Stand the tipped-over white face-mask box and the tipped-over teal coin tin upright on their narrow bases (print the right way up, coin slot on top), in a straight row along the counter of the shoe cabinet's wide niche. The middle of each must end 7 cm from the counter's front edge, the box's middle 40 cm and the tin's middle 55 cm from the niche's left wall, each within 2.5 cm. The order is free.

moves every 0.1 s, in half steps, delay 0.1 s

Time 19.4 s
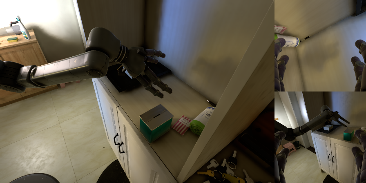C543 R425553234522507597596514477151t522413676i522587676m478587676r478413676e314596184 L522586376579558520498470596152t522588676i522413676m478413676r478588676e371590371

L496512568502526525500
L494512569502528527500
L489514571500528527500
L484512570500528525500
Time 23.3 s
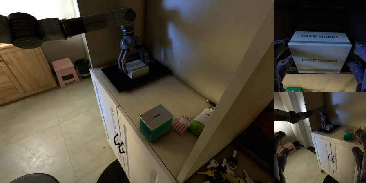C543 R425553234522507597596514477151t522413676i522587676m478587676r478413676e314597184 L494616433517595475583499555121t522571677i522431677m478431677r478569677e388552396

L500500500
Lt500496500i500505500m500505500r500496500
Lt500493500m500505500
Lt500493500m500505500
Lt500497500i500505500m500505500r500495500
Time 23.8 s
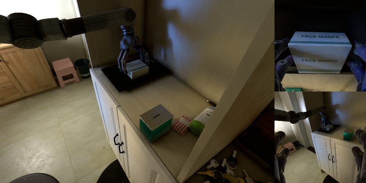C543 R425553234522507597596514477151t522413676i522587676m478587676r478413676e314597184 L494616433517595475583499555121t522570676i522430676m478430676r478570676e388553396

Li500506500m500505500r500495500
Lm500505500r500495500
Lt500498500i500506500m500505500r500495500
Lt500497500i500506500m500505500r500495500
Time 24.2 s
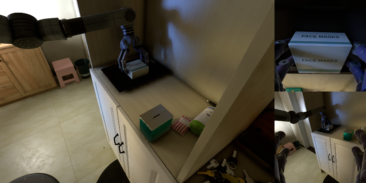C543 R425553234522507597596514477151t522413676i522587676m478587676r478413676e314597184 L494616433517595475583499555112t522567676i522436676m478435676r478565676e388553396

Lt500496500i500506500m500501500r500499500
Lt500499500i500500501
Lt500495501i500509501m500510501r500491501
Lt500489500i500519500m500519500r500481500
L500498500t500484500i500526498m500526499r500474499
L500490500503502501500t500484500
L501478497507504502500i500524499
